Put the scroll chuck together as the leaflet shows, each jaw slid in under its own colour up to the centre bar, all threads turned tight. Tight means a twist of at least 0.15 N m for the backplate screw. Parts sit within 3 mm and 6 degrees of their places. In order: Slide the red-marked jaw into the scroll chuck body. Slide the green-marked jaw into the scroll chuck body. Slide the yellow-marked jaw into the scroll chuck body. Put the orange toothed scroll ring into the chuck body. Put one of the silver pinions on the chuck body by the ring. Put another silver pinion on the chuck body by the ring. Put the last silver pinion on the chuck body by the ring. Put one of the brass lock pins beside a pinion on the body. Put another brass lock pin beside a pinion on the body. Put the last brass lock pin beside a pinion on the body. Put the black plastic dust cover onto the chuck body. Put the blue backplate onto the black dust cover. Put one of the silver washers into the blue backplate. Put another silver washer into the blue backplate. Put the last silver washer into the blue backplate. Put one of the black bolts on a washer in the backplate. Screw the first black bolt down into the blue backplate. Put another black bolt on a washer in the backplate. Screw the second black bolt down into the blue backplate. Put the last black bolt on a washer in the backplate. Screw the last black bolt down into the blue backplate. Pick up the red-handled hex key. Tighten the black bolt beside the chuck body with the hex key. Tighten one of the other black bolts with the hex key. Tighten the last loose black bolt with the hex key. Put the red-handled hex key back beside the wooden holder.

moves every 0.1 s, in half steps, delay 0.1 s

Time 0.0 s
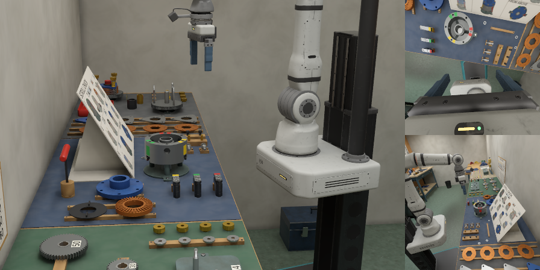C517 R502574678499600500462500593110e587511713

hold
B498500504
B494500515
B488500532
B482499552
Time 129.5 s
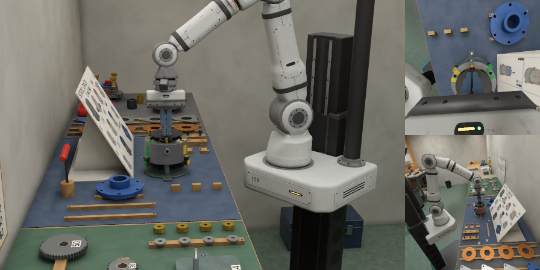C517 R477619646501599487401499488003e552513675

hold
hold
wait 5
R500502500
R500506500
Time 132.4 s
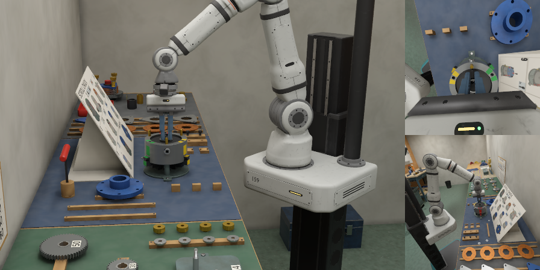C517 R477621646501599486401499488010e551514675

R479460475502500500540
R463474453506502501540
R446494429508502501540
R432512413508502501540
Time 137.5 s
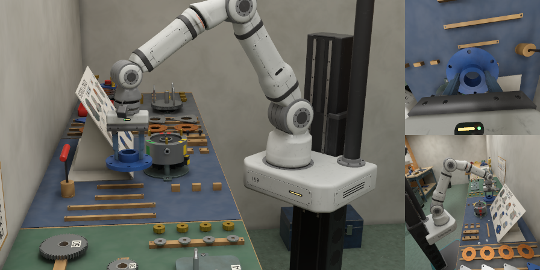C517 R456623619499600500400499491056e532522660

R556434571
R554450569
R552466565
R547480558
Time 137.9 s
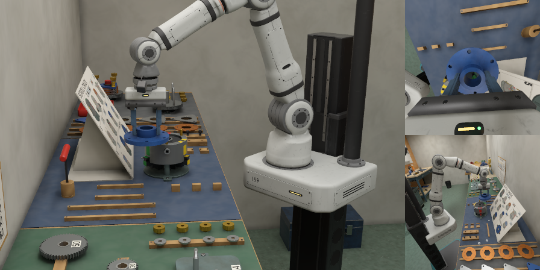C517 R466612632499600500400499491056e543516668

R540492551
R531500540
R526502531
R518500520
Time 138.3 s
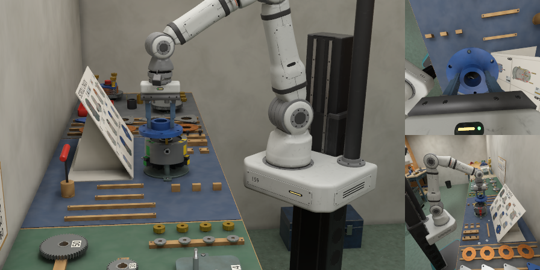C517 R475612643499600500400499491056e553513674

R510496513
R505494507
hold
hold
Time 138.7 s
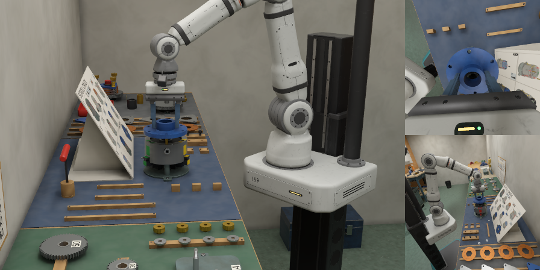C517 R477613645499600500400499491056e555513675

hold
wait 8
R499492506
R500492514
R499494526
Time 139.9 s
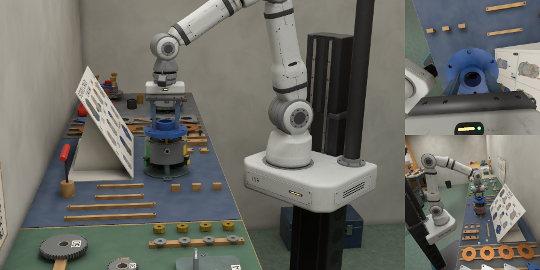C517 R477613646499600500400499491056e555513675

R498494534
R498496536
R498496530
R500498520
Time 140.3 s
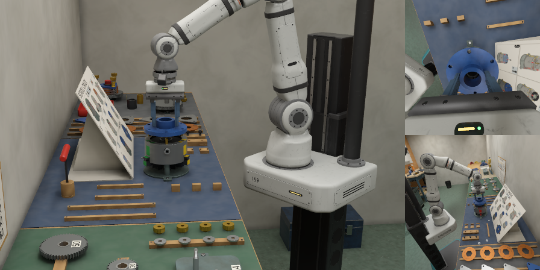C517 R476613652499600500400499491056e555513676

R499498510
R500498504
hold
R502492500
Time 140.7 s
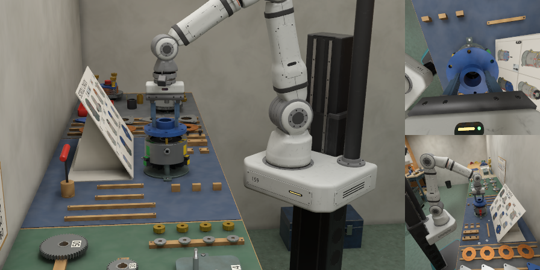C517 R476614654499600500400499492056e555513676

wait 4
R502496500
R502498500
R502500500
R500502500
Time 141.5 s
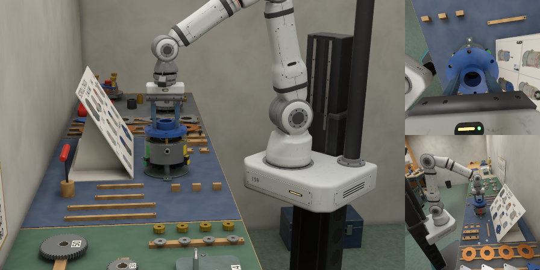C517 R476615654499600500400499491056e555513676

R500504500
R500504500
R502502500
R502502500
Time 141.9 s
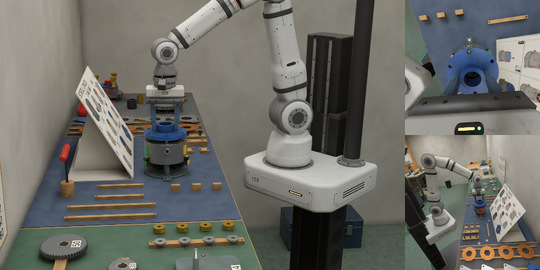C517 R476617654499600500400499491056e554513676

R502502500
R500502502
R500500502
R502500500
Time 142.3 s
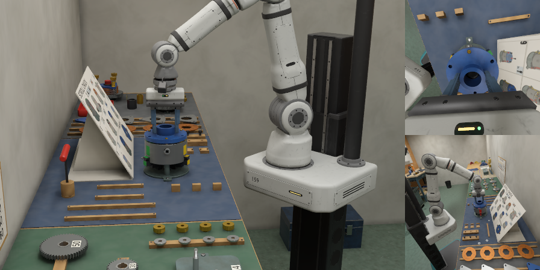C517 R476619654499600500400499491056e553513676

hold
hold
hold
hold
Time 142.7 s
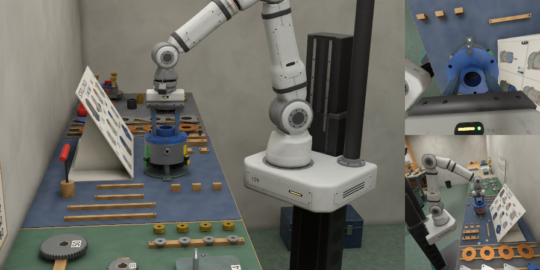C517 R476620654499600500400499491056e552513676

hold
R502490500
hold
R502492500
hold
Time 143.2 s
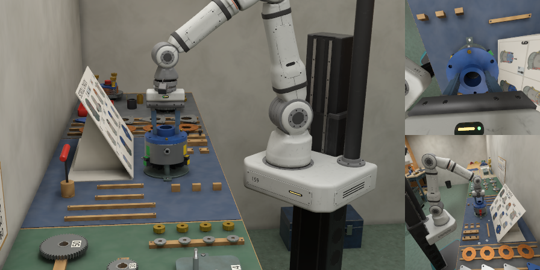C517 R476620654499600500400499491056e553513676

hold
hold
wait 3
R500500500500500500510
hold
